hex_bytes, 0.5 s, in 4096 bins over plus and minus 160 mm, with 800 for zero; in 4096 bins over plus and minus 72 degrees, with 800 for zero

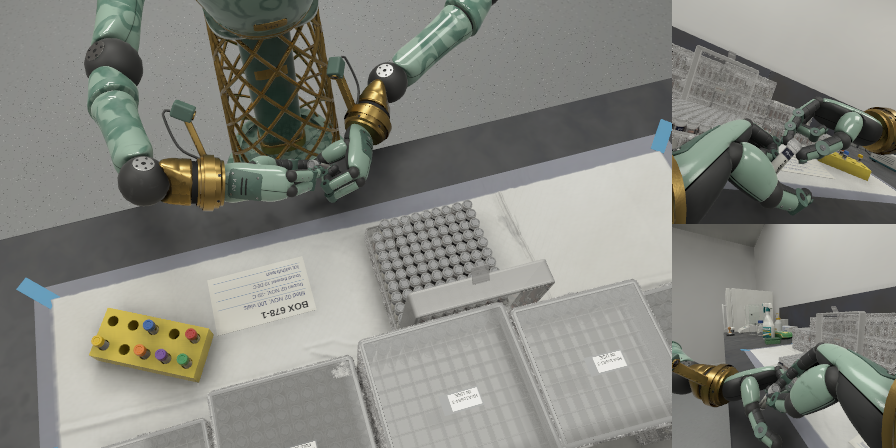R -47 627 387, 59 59 56, 79 -30 -53, 1, tips 13 29 105, 13 50 105, 6 37 55. L -52 660 369, -83 29 -48, -42 26 87, 15, tips 13 -7 104, 17 -35 53, 5 -34 54. Camera 705, -2 90 44, 100 2 0

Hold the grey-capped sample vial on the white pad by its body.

8648418248C56A3834FFF8008008008008008008008008007FD7FE7FA800800800D0E800800800800800800800800800
